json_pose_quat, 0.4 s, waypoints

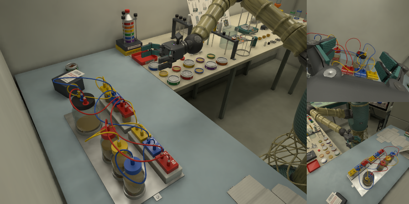R 839 -197 299, 88 47 -1, 47 -88 0, 112. Camera 929 621 737, -10 -77 -63, -99 12 1
{"arm": {"position": [0.839, -0.197, 0.299], "rotation": [0.170, -0.689, -0.170, -0.684], "gripper": 0.112}}

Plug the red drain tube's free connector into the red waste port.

{"done": true}
